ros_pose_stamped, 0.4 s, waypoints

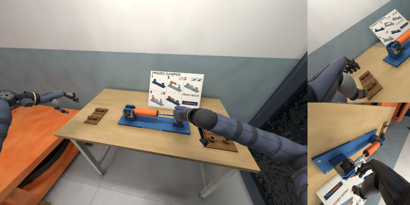R 575 -161 172, 83 -39 -40, 23 89 -40, 30, tips 15 24 124, 24 69 125, 7 69 125, -10 40 66, -21 39 60. L 580 478 202, 26 -25 -93, -88 34 -34, 62, tips 15 -9 124, 21 -86 125, 4 -85 125, -13 -86 121, -27 -88 109. Head 1 37. Camera 138 2 569, 80 2 -60, 2 -100 0
right_pose: {position: {x: 0.5746, y: -0.1609, z: 0.1724}, orientation: {x: -0.002, y: 0.835, z: -0.237, w: 0.496}}
right_gripper: {position: 0.0300}
right_thumb: {thumb_x: 0.0147, thumb_y: 0.0242, thumb_z: 0.1242}
right_index: {index_x: 0.0238, index_y: 0.0691, index_z: 0.1253}
right_middle: {middle_x: 0.0065, middle_y: 0.0692, middle_z: 0.1254}
right_ring: {ring_x: -0.0097, ring_y: 0.0402, ring_z: 0.0658}
right_little: {little_x: -0.0213, little_y: 0.0390, little_z: 0.0596}
left_pose: {position: {x: 0.5801, y: 0.4782, z: 0.2024}, orientation: {x: -0.545, y: 0.818, z: -0.178, w: 0.040}}
left_gripper: {position: 0.0619}
left_thumb: {thumb_x: 0.0153, thumb_y: -0.0087, thumb_z: 0.1241}
left_index: {index_x: 0.0209, index_y: -0.0856, index_z: 0.1253}
left_middle: {middle_x: 0.0041, middle_y: -0.0855, middle_z: 0.1250}
left_ring: {ring_x: -0.0125, ring_y: -0.0859, ring_z: 0.1215}
left_little: {little_x: -0.0272, little_y: -0.0880, little_z: 0.1088}
head: {pan: 0.023, tilt: 0.645}

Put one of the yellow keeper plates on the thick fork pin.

right_pose: {position: {x: 0.5964, y: -0.1832, z: 0.1982}, orientation: {x: 0.168, y: 0.888, z: -0.161, w: 0.396}}
right_gripper: {position: 0.0297}
right_thumb: {thumb_x: 0.0148, thumb_y: 0.0246, thumb_z: 0.1242}
right_index: {index_x: 0.0238, index_y: 0.0688, index_z: 0.1253}
right_middle: {middle_x: 0.0060, middle_y: 0.0690, middle_z: 0.1254}
right_ring: {ring_x: -0.0097, ring_y: 0.0402, ring_z: 0.0655}
right_little: {little_x: -0.0209, little_y: 0.0391, little_z: 0.0592}
left_pose: {position: {x: 0.5794, y: 0.4783, z: 0.2027}, orientation: {x: -0.545, y: 0.818, z: -0.179, w: 0.040}}
left_thumb: {thumb_x: 0.0154, thumb_y: -0.0088, thumb_z: 0.1241}
left_index: {index_x: 0.0209, index_y: -0.0861, index_z: 0.1252}
left_middle: {middle_x: 0.0041, middle_y: -0.0859, middle_z: 0.1249}
left_ring: {ring_x: -0.0125, ring_y: -0.0856, ring_z: 0.1215}
